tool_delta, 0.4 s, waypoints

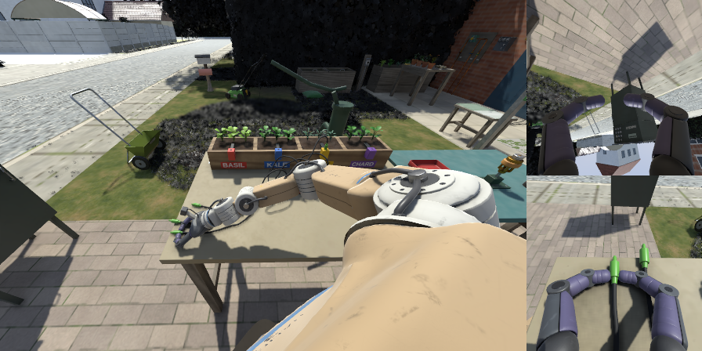R -302 561 346, -83 56 2, 2 0 100, 9, tips 0 -12 129, 0 13 130. L -599 373 -290, -43 82 38, -74 -8 -67, 25, tips 0 21 130, 0 -20 130. Base. Head -46 40. Camera 1363, 0 64 77, 100 0 0

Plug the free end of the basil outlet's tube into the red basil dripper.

R510500492500500500491t500513492i500479486 L500500500500500500499t500500500i500499501 B500500500
